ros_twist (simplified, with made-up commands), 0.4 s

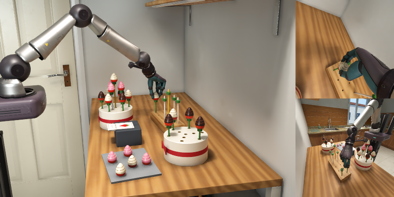R 695 218 134, 1 0 -100, 80 60 1, 26, tips 15 25 124, 24 65 126, 5 66 125, -10 43 56, -22 42 51. Base. Camera 289 -1302 550, 22 94 -26, 97 -24 -3

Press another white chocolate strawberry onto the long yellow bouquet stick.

twist: {linear: {x: 0.002, y: 0.000, z: 0.067}, angular: {x: 0.00, y: 0.00, z: 0.00}}
gripper: {position: 0.012}
thumb: {thumb_x: 0.000, thumb_y: 0.000, thumb_z: 0.000}
index: {index_x: 0.000, index_y: 0.000, index_z: 0.000}
middle: {middle_x: 0.000, middle_y: 0.000, middle_z: 0.000}
ring: {ring_x: 0.000, ring_y: 0.000, ring_z: 0.000}
little: {little_x: 0.000, little_y: 0.000, little_z: 0.000}
cmd_vel: {linear: {x: 0.000, y: 0.000}, angular: {z: 0.000}}
